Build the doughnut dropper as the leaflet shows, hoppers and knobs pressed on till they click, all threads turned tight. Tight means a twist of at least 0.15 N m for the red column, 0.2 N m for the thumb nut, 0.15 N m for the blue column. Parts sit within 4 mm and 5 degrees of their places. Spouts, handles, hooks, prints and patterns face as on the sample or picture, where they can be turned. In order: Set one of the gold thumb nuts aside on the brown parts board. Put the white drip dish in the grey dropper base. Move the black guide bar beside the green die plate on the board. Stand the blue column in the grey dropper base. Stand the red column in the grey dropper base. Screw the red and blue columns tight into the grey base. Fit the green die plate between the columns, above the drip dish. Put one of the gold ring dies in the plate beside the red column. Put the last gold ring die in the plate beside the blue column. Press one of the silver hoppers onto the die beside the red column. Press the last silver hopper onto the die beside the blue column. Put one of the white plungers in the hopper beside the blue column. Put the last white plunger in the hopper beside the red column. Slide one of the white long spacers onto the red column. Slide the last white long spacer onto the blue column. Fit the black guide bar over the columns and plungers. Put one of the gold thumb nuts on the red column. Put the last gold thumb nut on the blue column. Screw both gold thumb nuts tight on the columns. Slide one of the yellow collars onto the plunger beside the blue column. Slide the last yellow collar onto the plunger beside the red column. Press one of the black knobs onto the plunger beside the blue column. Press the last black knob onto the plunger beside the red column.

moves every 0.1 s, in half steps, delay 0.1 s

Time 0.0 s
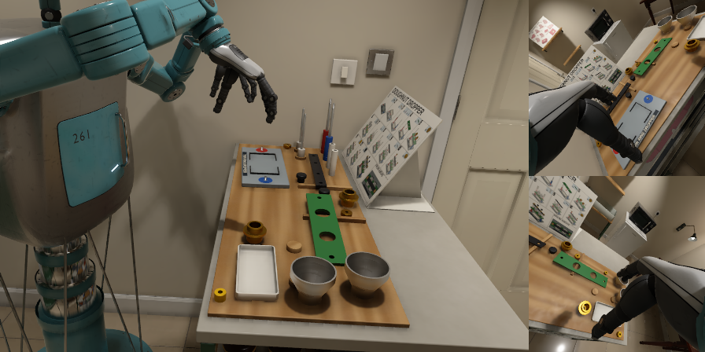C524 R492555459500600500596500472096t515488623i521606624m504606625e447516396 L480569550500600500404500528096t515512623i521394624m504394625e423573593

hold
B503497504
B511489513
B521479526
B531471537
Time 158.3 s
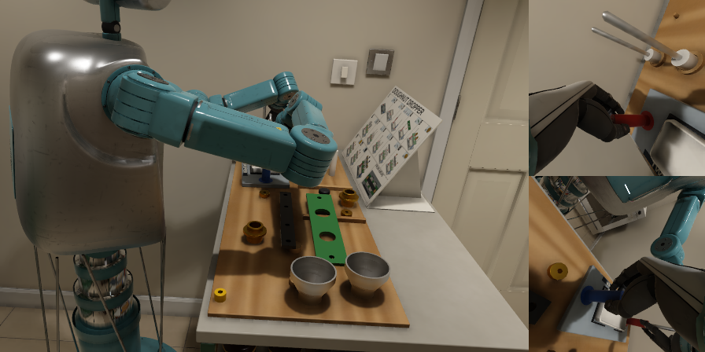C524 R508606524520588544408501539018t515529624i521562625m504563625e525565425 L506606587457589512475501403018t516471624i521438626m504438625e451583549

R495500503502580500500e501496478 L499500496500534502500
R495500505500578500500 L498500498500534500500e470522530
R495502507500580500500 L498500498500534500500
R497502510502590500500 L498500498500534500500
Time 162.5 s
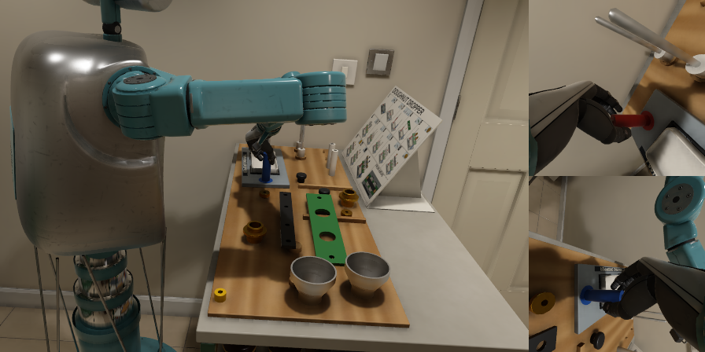C524 R507606524537587532434500575026t515526624i521567626m504568625e527539427 L506606587455589500501501400034t515478625i521429625m504429625e457573547

Rt500504500i500494500m500496500
Rt500504500i500494500m500496500
Rt500499500i500500499m500496500
Ri500500499m500496500
Rt500504499i500494499m501500500
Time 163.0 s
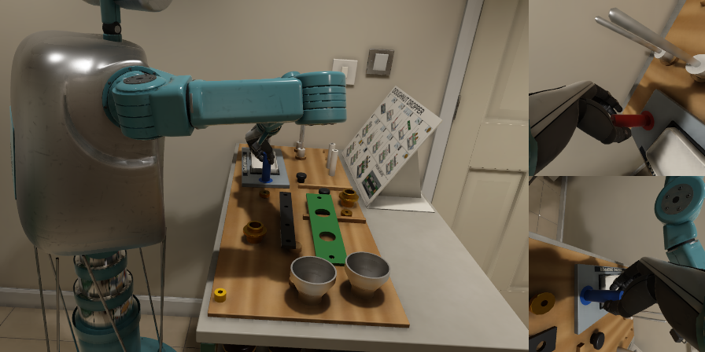C524 R507606524537587532434500575021t515528625i521563626m504563625e527539427 L506606587455589500501501400034t515478625i521429625m504429625e457573547

Rt501511497i500490498m501499499
Rt501513497i500489498m501498499
Rm500497498
R500502500500514500500i499490497
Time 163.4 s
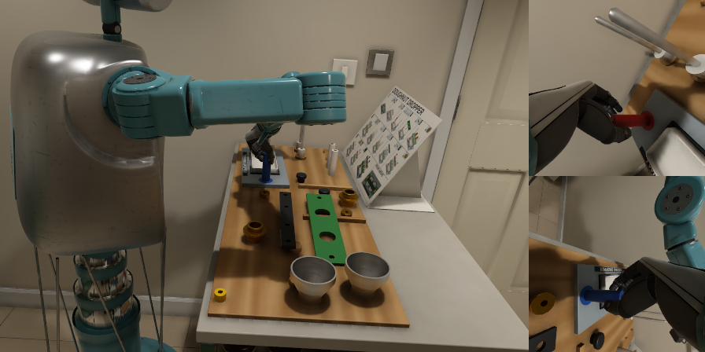C524 R507606524537587532434500575019t515529624i522562626m504563625e527539427 L506606587455589500501501400034t515478625i521429625m504429625e457573547

R498502502500542500500t501512497m500497499
R499500506500570500500t501513497i499489496m500496499
R501498510500588500500t503515496i499488496
R503498510502598500500t503516496i499487496
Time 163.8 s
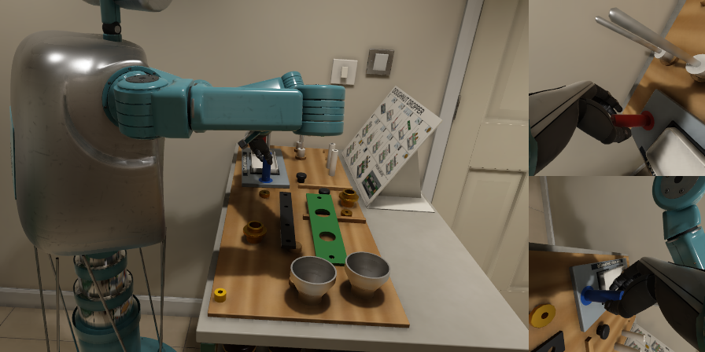C524 R507606524544588520457501590019t514529624i521562626m504563625e527546430 L506606587455589500501501400034t515478625i521429625m504429625e457573547

R503498510502602498500
R505498511500602498500e463524610
R507498509500600498500e453518607
R505498505500584498500e456516585
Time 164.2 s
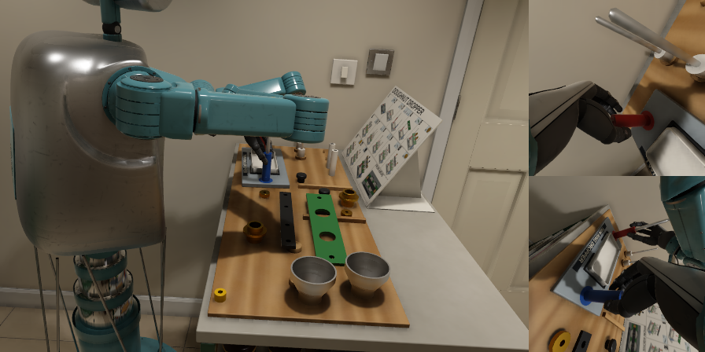C524 R507606525545588486529500596018t515529625i521562626m504562625e522554450 L506606587455589500501501400034t515478625i521429625m504429625e457572547

R504498503500546498500
hold
hold
hold
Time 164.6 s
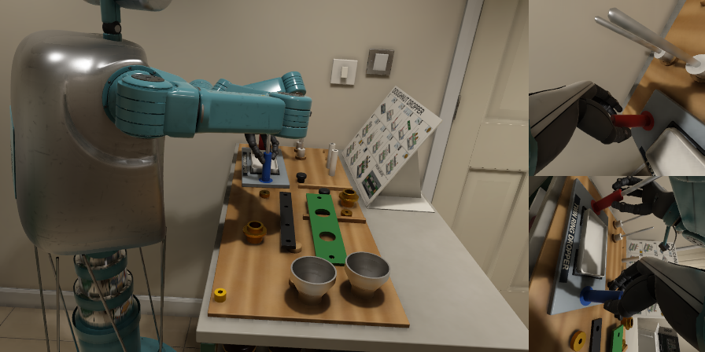C524 R508606525537588470563500577018t516529625i521562626m504562625e516556461 L506606587455589500501501400034t515478625i521429625m504429625e457572547

Rt501510497i499492497m500498499
Rt500502500i500499500m500499500
R500498498500492500500t500499500i500501500m500501500
R501500496500478500500t500499500i500502500m500502500
R499500494500450500500t500498500i500502500m500503500
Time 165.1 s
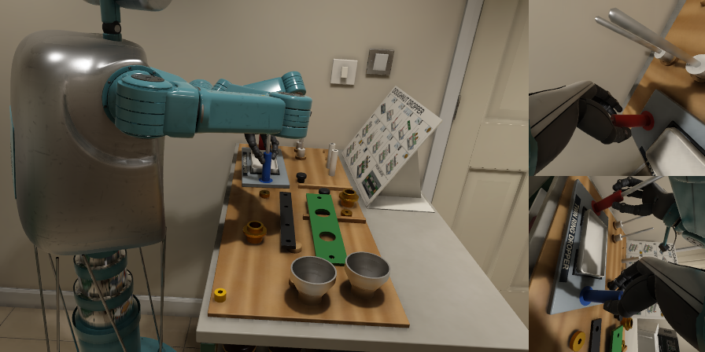C524 R508606525538588471561500579021t516527625i521563626m504563625e516556460 L506606587455589500501501400034t515478625i521429625m504429625e457572547

R497500492498422500500t500498500i500502500m500503500
R497500492500408500500t500493499i500509499m500507500e540476402
R497502490500406502500t500495499e534474396
R497502490500406502500t500497499i500506499e526470399
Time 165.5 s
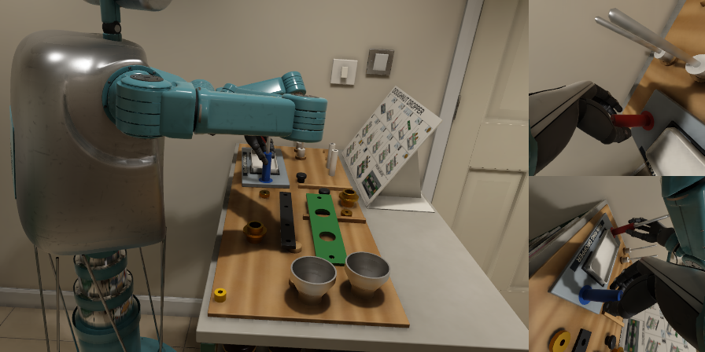C524 R508606525549587496508500600030t516523625i521568626m504568625e525551440 L506606587455589500501501400034t515478625i521429625m504429625e457572547

R499504490498406502500t499500500i500501500
R501500490500412502500
R503498494502424502500e500432472
R504496499502456502500t500501500
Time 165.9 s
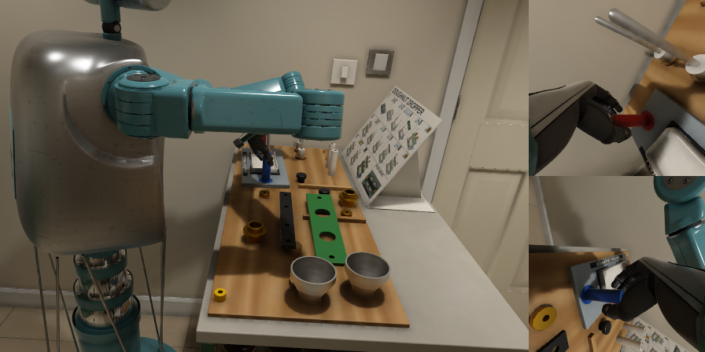C524 R507607524542588523451501587035t515521624i521572625m504571625e527545428 L506606587455589500501501400034t515478625i521429625m504429625e457572547

R504496503502486500500
R500502500
hold
hold
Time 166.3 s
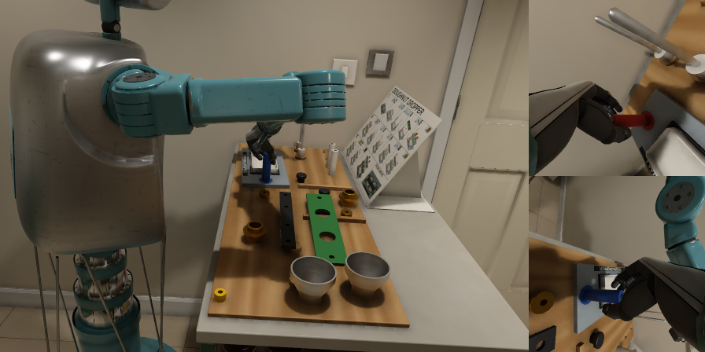C524 R508606524537587532435500576034t515522624i521571626m504571625e527538427 L506606587455589500501501400034t515478625i521429625m504429625e457572547

hold
Rt500505500i500494500m500495500
hold
Ri500494500
Rt500504500i500494500m500495500
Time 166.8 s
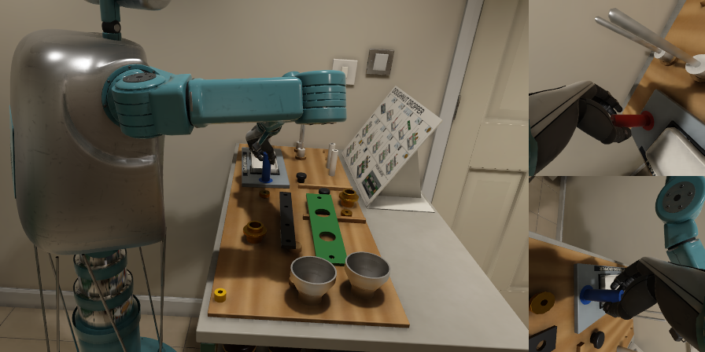C524 R508606524537587532435500576026t515526624i521566626m504567625e527538427 L506606587455589500501501400034t515478625i521429625m504429625e457572547

Rt500504500i500494500m500495500
Ri500499500m500495500
Rt500499500m500495500
Rt500504499i499495498m500499499
Rt501510497i499490497m500498498
Rt501512497i499489497m500498498
R498502500500516500500i500491498m500497499
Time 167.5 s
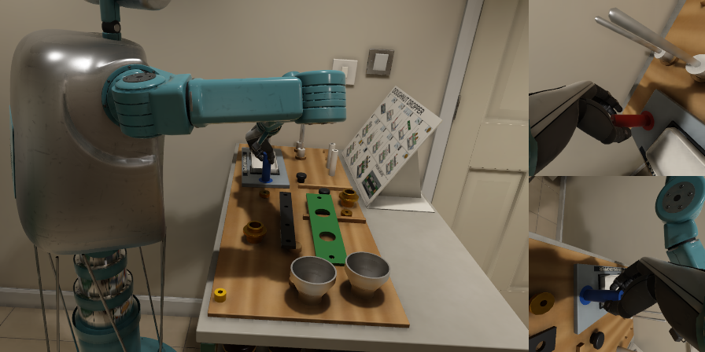C524 R507606524537587532435500576020t515528624i521563626m504563625e527538427 L506606587455589500501501400034t515478625i521429625m504429625e457572547

R498502502498544500500
R497500506498568500500i500491497
R499500508500586500500t502512497i499489497m501496499
R501500510502598500500t502514496m501495498
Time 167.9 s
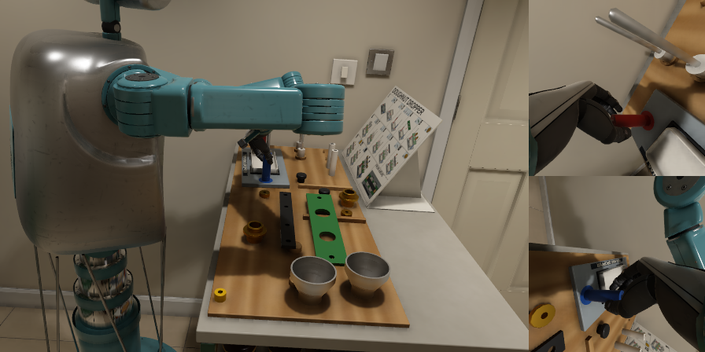C524 R507606524544588519458501591019t514529624i522563626m504563625e527545430 L506606587455589500501501400034t515478625i521429625m504429625e457572547

R501500510502600498500t502515495i499488496
R503500510500600498500e465522608
R505500509500600498500e455516607
R503498506500584498500e456516587
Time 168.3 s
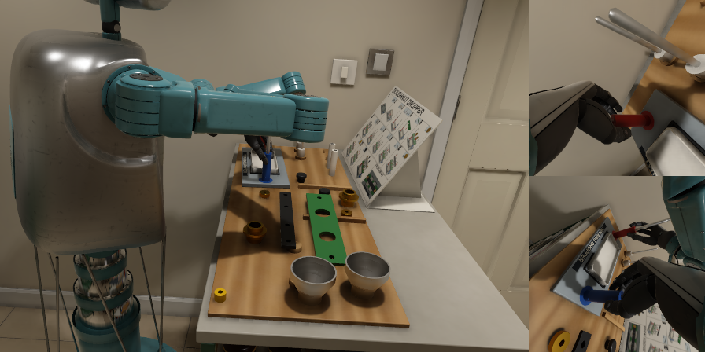C524 R507606525546588486529500596018t514528624i522562625m504562625e522553450 L506606587455589500501501400034t515478625i521429625m504429625e457572547

R502498502500546498500
L500500498
Rt503516496i499490497m500497499
R500498500498500500500
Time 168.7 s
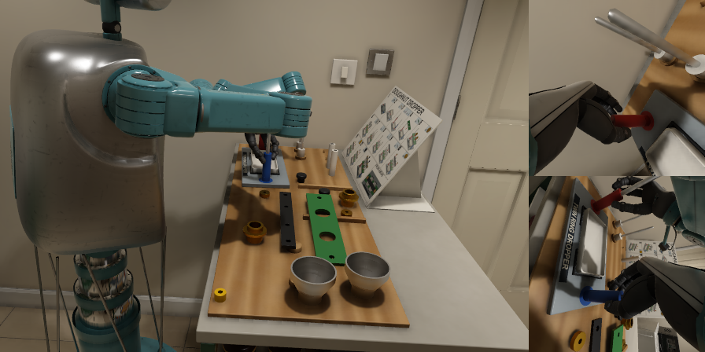C524 R508606525537588470563500577018t514529624i522562625m504562625e516556461 L506606587455589500501501400034t515478625i521429625m504429625e457572547

hold
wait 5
Rt502510498i499493498m500498499
R500498500500498500500t500502500i500499500m500499500
R500498500500490500500t500499500i500501500m500501500
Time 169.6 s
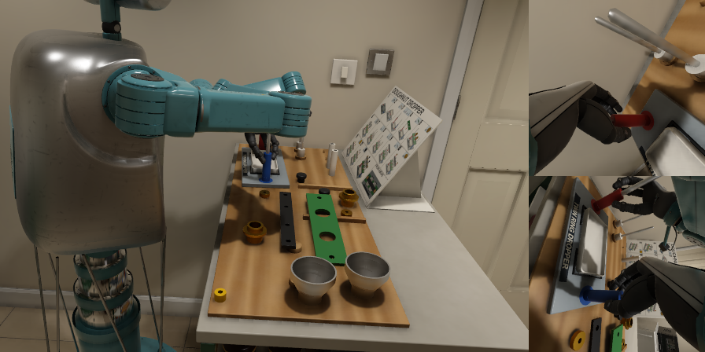C524 R508606525537587469563500577019t515529624i522562626m504562625e516556461 L506606587455589500501501400034t515478625i521429625m504429625e457572547

R498498498500480500500t500499500i500502500m500502500
R499500496500452500500t500498500i500502500m500503500
R497500494500422500500t500498500i500502500m500503500
R497500490500408500500t500494500i500508500m500507500e542476401
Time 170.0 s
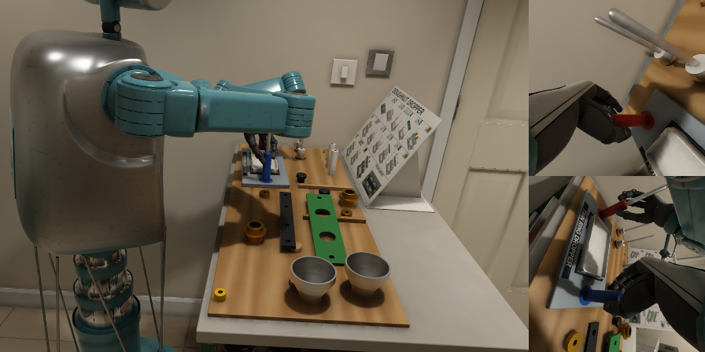C524 R508606525543587477548500588023t515526625i522564626m504564625e519555456 L506606587455589500501501400034t515478625i521429625m504429625e457572547

R500502488500406502500i500507500e534474396
R499502490500406502500t500497500m500505500e526472401
R499502490500406502500
R501500490500412502500t500501500i499500500
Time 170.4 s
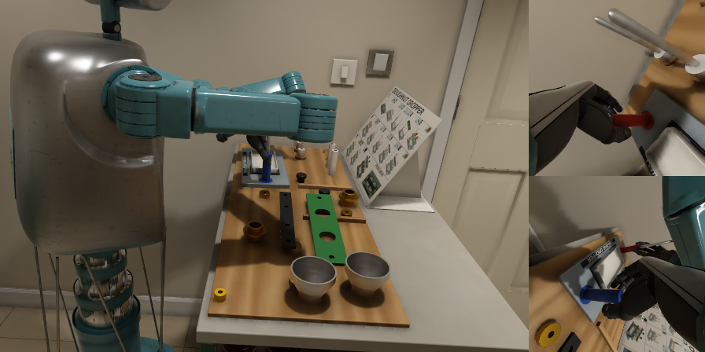C524 R507606524548587508482501598035t515521625i522571626m504570625e526549435 L506606587455589500501501400034t515478625i521429625m504429625e457572547

R505498495500426502500e500430472
R504496499502456502500
R504496503
hold
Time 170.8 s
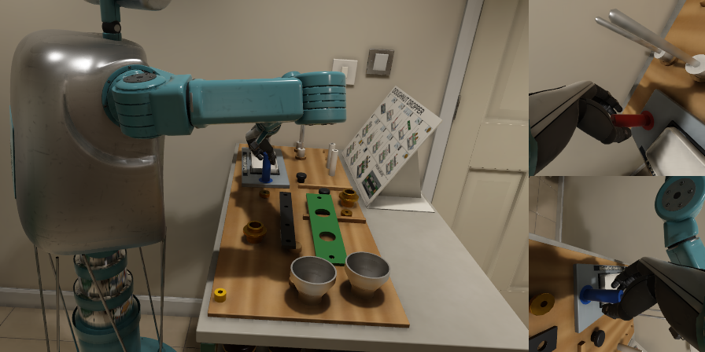C524 R507606524537587532435500576035t515522625i521571626m504571625e527538427 L506606587455589500501501400034t515478625i521429625m504429625e457572547

R500502500500500500500
hold
R500500500
hold
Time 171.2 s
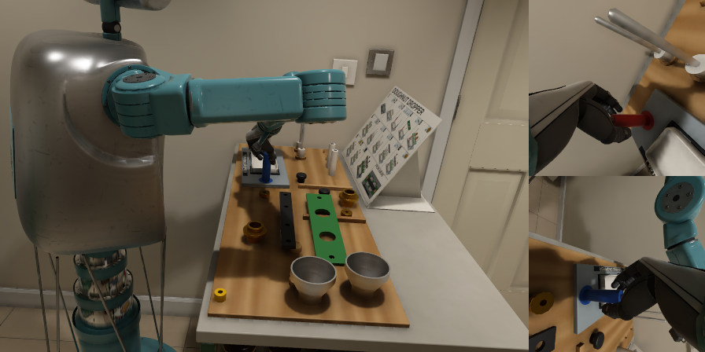C524 R508606524536587532435500576034t515522625i521571626m504571625e527538427 L506606587455589500501501400034t515478625i521429625m504429625e457572547

hold
Rt500504500i500495500m500497500 Lt500496500i500503500m500503500
Rt500506500i500493500m500495500 Lt500494500i500505500m500505500
Rt500506500i500493500m500495500 Li500505500
Rt500505500i500493500m500495500 Lt500494500i500505500m500505500
Rt500505500i500493500m500495500 Lt500499500i500505500m500505500
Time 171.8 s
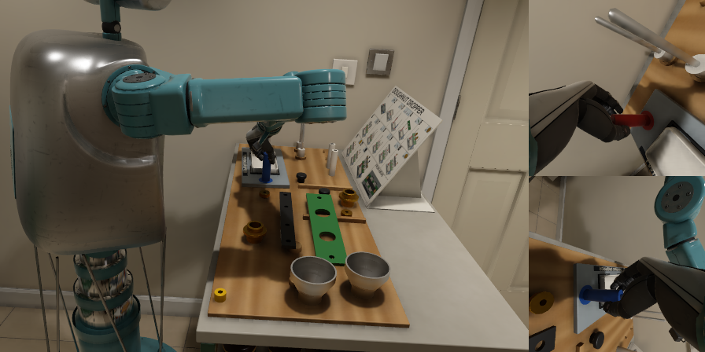C524 R508606524536587532435500576025t515527625i521565626m504567625e527538427 L506606587455589500501501400025t515473625i521433625m504433625e457572547

Rt500500499i500498499m500495500 Li500505500m500505500
Rm500495500 Li500506500m500505500
Rm500495500 Lt500497499i500502499m500501499
Rt500507499i500492498m500499499 Lt501487497i500506498m501502499
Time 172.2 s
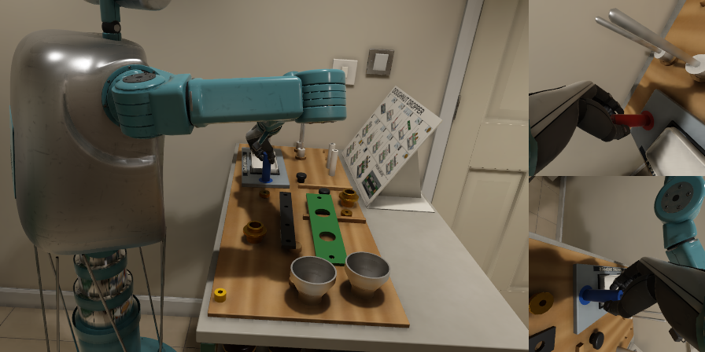C524 R508606524536588532435500576021t515527624i521564626m504562626e527538427 L506606587455589500501501400021t515473625i521437626m504438626e457572547

R500500498t501517496i499486497m500497498 Lt502477493i499512495m501505497
Rt502525492i499481494m500494496 Lt503472490i499517494m501508497
Rt502526491i499481493m500492496
Ri499480492 L500500500500502500500m500509497
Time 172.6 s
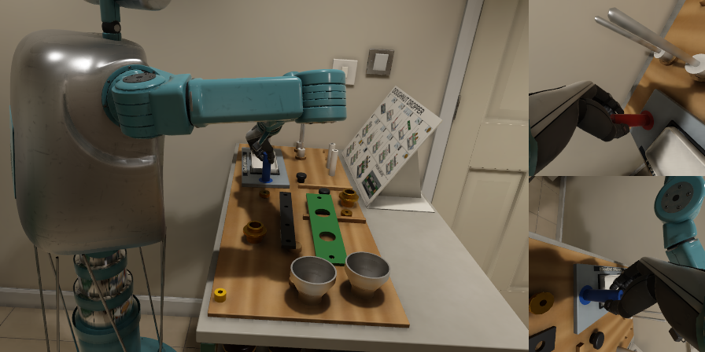C524 R508606524536588532435500576018t515529624i521563626m504561625e527538427 L506606587455589500501501400018t515470624i521438625m504438625e457572547

Rt503526491i499479492 L500500500500514500500
L500500498500530500500
L500500498500536500500
L500500498500536500500e471542518
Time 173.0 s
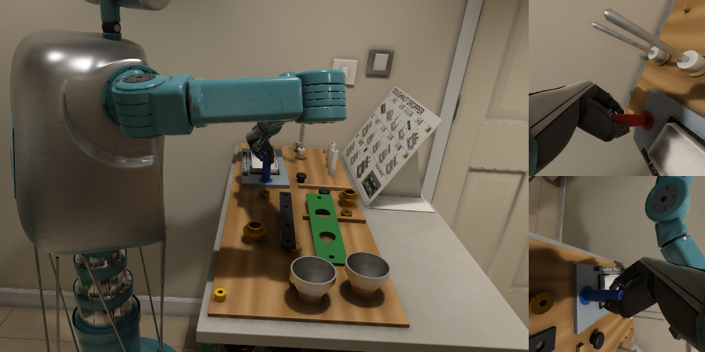C524 R508606524536588532435500576017t515529624i521562626m504561625e527538427 L506606587455589507487501401017t515470624i521438625m504439625e455577548

L500500498500532500500
L498500498500528500500e476520529
L498500498500524500500
L500500498500524502500e481514524
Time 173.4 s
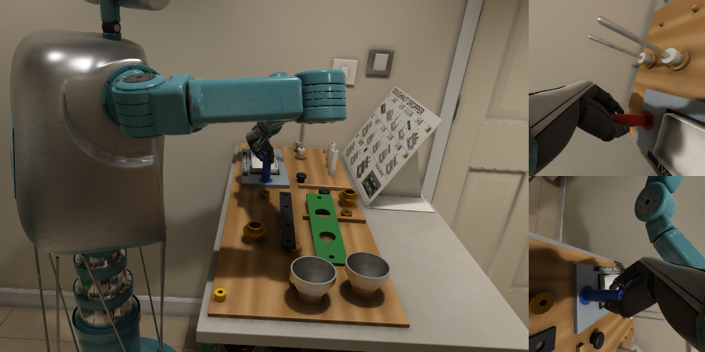C524 R508606524536588532435500576017t515530624i521562626m504561625e527538427 L506606587458589518463501407017t516470624i521437626m504439625e448585553

Re500494502 L500500498500524502500
L500500500500522500500
L498500500500522500500
L500500498500524500500t499475491i499518493m501508496
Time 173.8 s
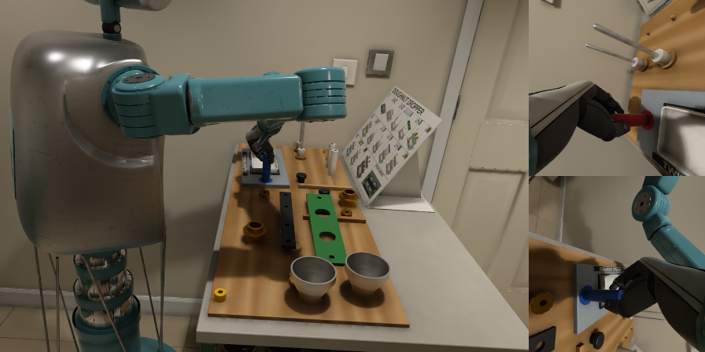C524 R508606524536588532435500576017t515530624i521562626m504561625e527537428 L506606586461589524448501415017t518470624i521437626m504439626e444589556

L500500498500524500500
L500500500500522500500
L500500500500518500500
L500500500500512500500
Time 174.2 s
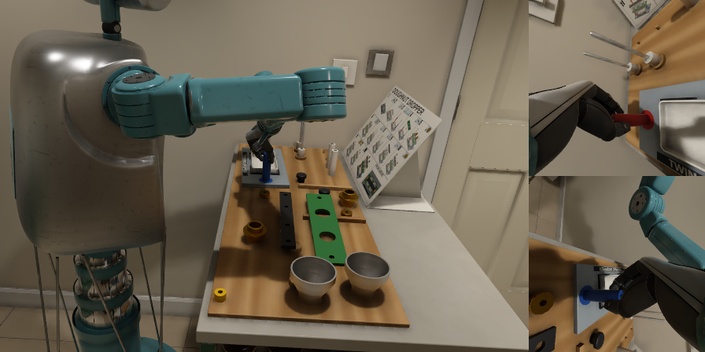C524 R508606524536588532435500576017t515530624i521562626m504561625e527537428 L506606586465589529436500423017t518470624i520437626m504439626e441591558

L500500500500508500500t497476491
L500500500500508500500
L500500500500508500500
L500500500500510500500t496476491
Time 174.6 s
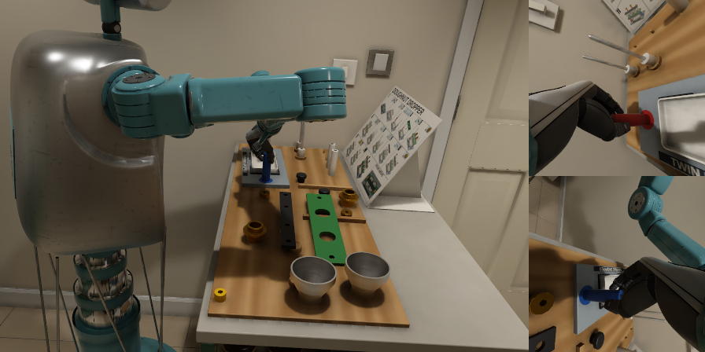C524 R508606524536588532435500576017t515530624i521562626m504561625e527537428 L506606586467589531432500427017t518469624i520437626m504439626e439592559

L500500500500510500500
R500500500 L500500500500500500500
Lt495476491
hold
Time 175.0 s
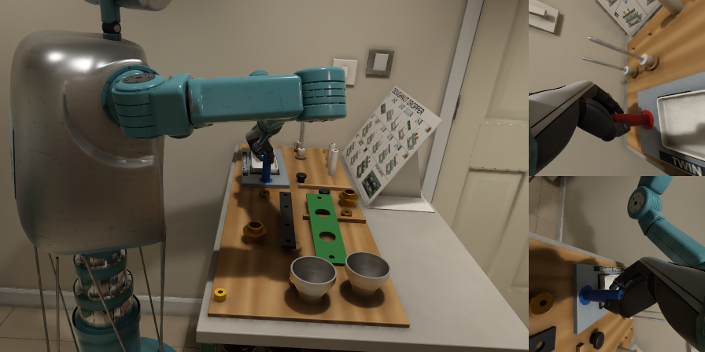C524 R508606524536588532435500576017t515530624i521562626m504561625e527537428 L506606586467589532430500428017t518469624i520437626m504439626e439593559

hold
Lt494476491
hold
L500500500500506500500
L500500500500516500500
L500500500500522498500
L500500500500522498500t493477491i501519492m501509495
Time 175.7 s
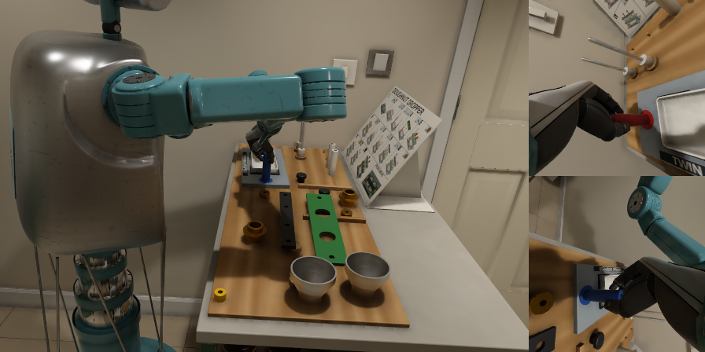C524 R508606524536588532435500576017t515529624i521562626m504561625e527537428 L506606586469589533427500432017t518469624i520437626m504439626e438593560

L500500500500522500500
L500500500502524500500
L500500500500518500500t492476491i499517494
L500500500500510500500
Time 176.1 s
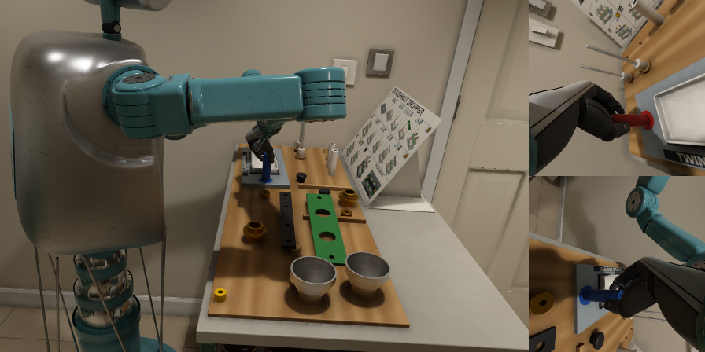C524 R508606524536588532435500576017t515529624i521562626m504561625e527537428 L506606586476589538416501445016t517470624i523439625m504439625e433596562

Li498515495
hold
hold
L500500502500510500500
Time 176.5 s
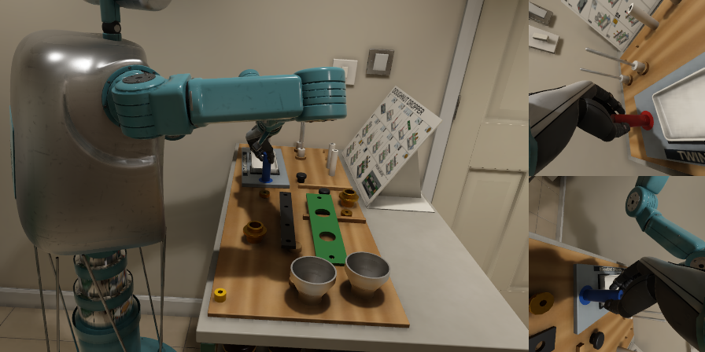C524 R508606524536588532435500576017t515529624i521562626m504561625e527537428 L506606586477589539415501447016t517470624i523439625m504438625e433596563

L500500502500518500500
L498500502500520502500
L497500504502518500500
L497500504502512500500
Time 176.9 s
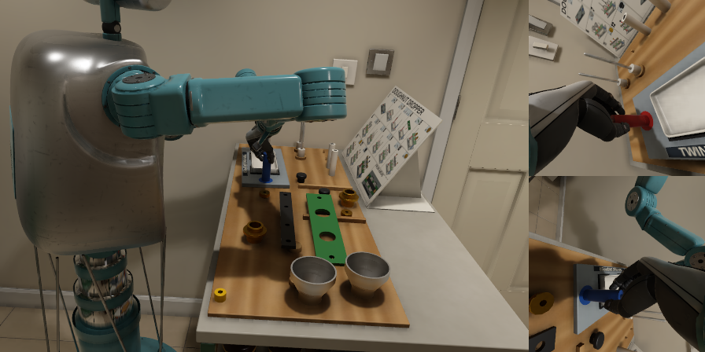C524 R508606524536588532435500576017t515530624i521562626m504561625e527537428 L506606585481589541409501458016t517469624i523440625m504438625e430597564

L499500504500506500500
hold
L499500506
Li498513495m501511495
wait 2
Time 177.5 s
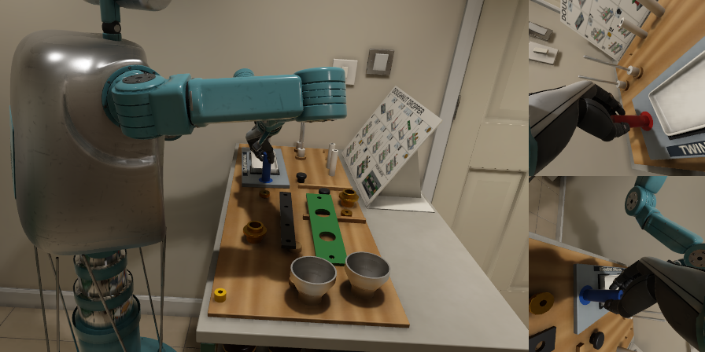C524 R508606524536588532435500576017t515530624i521562626m504561625e527537428 L506606585483589541408501460015t517469624i523440625m504438626e429597565

R498502500500514500500
R498502500498530500500
R498502502500538500500
R498502502500538498500
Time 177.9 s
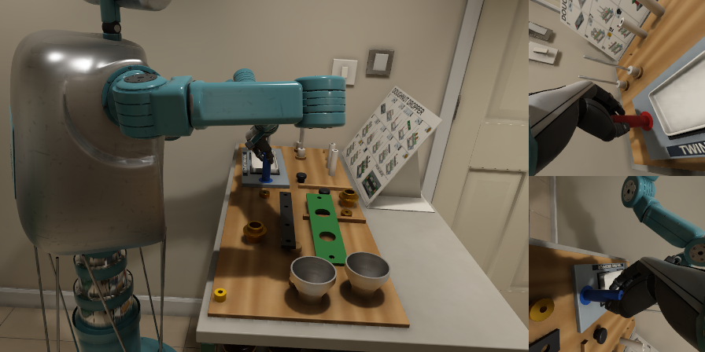C524 R507606524540588526446500584017t514530624i522562626m504561625e527540428 L506606585483589541408501460015t517469624i523440625m504438626e429597565

R498502502500538498500
R500500502500538500500
R500500502500534500500t507526490m501491496 Lt491477491m501512494
R500500502500528500500
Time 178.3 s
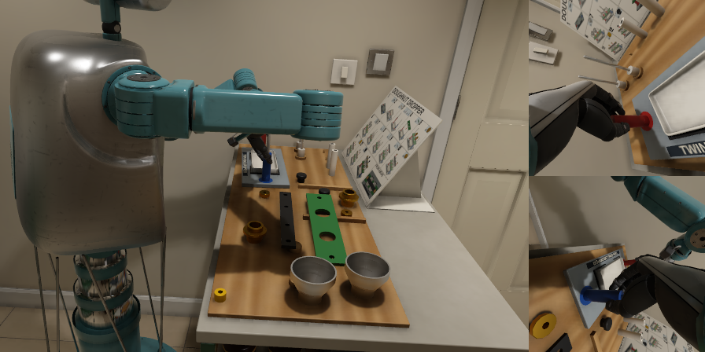C524 R507606524546588515470499595017t512530624i522562626m504562625e527547431 L506606585483589541408501460015t517469624i523440625m504438626e429597565

R500500502500524500500
R500500502498524498500
R500500500498518498500e497496520
R500500500500512500500t509527490
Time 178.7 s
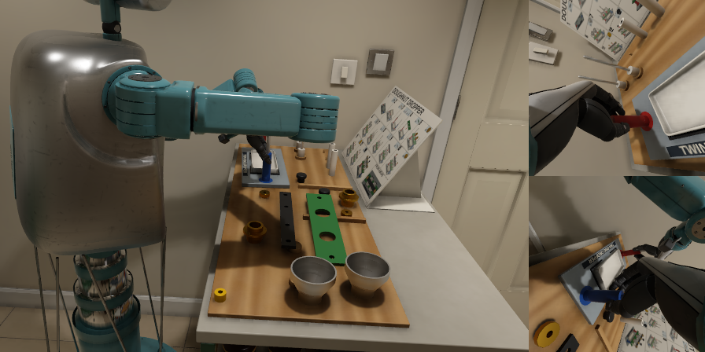C524 R507606525548588507486500599017t512529624i522561626m504561625e526550436 L506606585483589541408501460016t517469624i523441625m505437626e429597565

R500500500500510500500
R500500500498510500500
R500500500498510498500
R500500498498510498500
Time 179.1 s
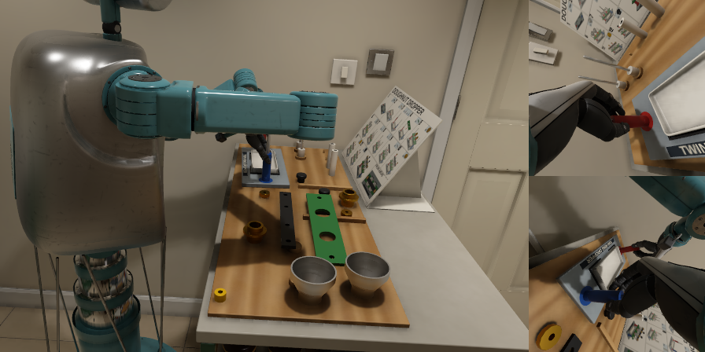C524 R507606525548588504492499600017t512529624i522561626m504561625e526549438 L506606585483589541408501460015t516469624i522441625m505437626e429597565

R500500500500500500500t511527490m500492497 L500500500500500500500
hold
hold
hold
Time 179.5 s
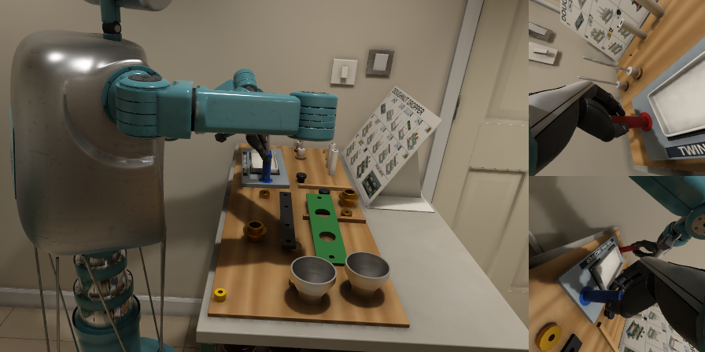C524 R507606525548588505492499600017t513529624i522561626m504561625e526549438 L506606585483589541408501460015t515469624i522442624m505437626e429597564

Lt494477492i498510496m500513494
hold
R500500500498508500500t512528490
R500500500498518498500
R500500500498516498500
hold
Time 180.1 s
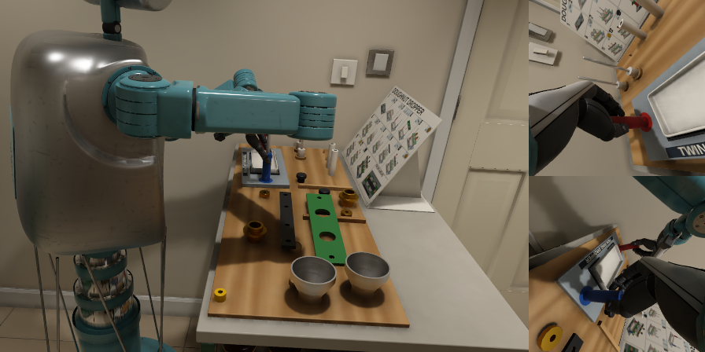C524 R507606525549587501499500600017t513529624i522561626m504561625e525550441 L506606585483590541408501460015t514469624i521442624m504437626e430597564

R500500498498504500500
hold
hold
Rt508517495i498488496m500495498 Lt497486495i500506497m500508496
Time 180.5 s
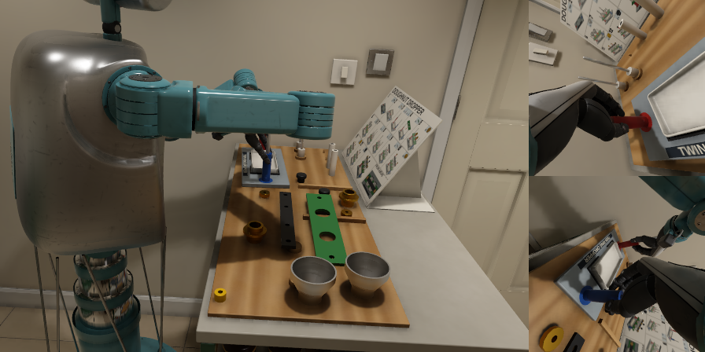C524 R507606525548588500501500600017t513529625i522561626m504561625e525550441 L506606585483590541408501460015t514469624i521442624m504437626e430597564

R500498498t501503500i500498500m500499500 L497496506t499498500i500501500m500502500
Rt500499500i500501500m500501500 Lt500501500i500499500m500499500
Rt500499500i500501500m500501500 Lt499502500i500499500m500499500
R500500500500500500500t500498499i500502499m500502499 Lt499502500i500498500m500498500
Rt500497499i500502499m500502499 Lt499502500i500498500m500498500
